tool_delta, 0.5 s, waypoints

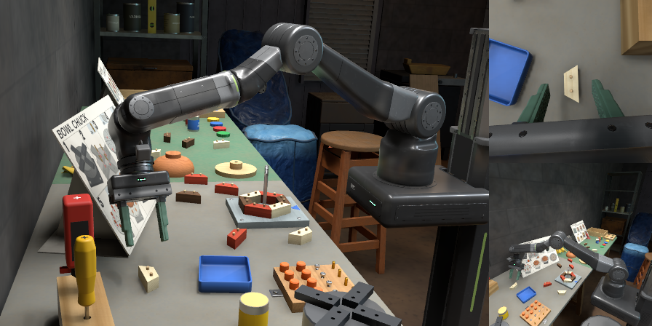R -161 437 959, 23 87 -45, -89 0 -45, 56. Base. Camera 527, 1 28 96, 100 -5 0

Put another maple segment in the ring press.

R479499568497500504492 B500500500
